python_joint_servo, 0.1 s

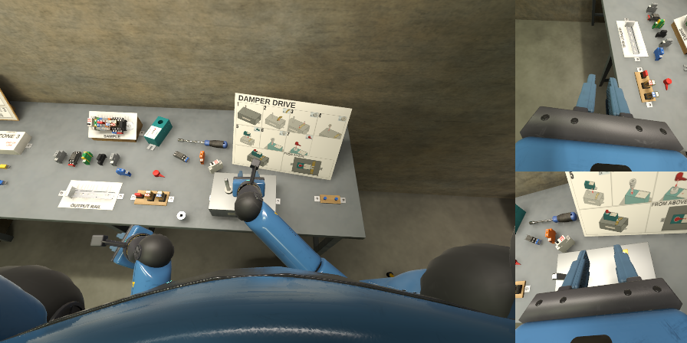R joints -44 -5 109 -34 -68 -129, 477 10 165, 75 1 -66, -4 -100 -6, 43. L joints 0 -39 138 -47 -82 -111, 258 375 205, 26 72 -64, 94 -34 0, 22. Torso joints 832. Base. Camera 93 -5 881, 49 -2 -87, -4 -100 0
right.servo_j([-0.772, -0.089, 1.902, -0.590, -1.192, -2.260])
right.gripper.move(0.043)
left.servo_j([-0.002, -0.672, 2.417, -0.818, -1.430, -1.932])
left.gripper.move(0.022)
torso.move(0.832)
base.move(0.000, 0.000, 0.000)

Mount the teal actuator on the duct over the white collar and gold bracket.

right.servo_j([-0.722, 0.083, 1.710, -0.697, -1.287, -2.094])
left.servo_j([-0.008, -0.675, 2.419, -0.821, -1.433, -1.927])
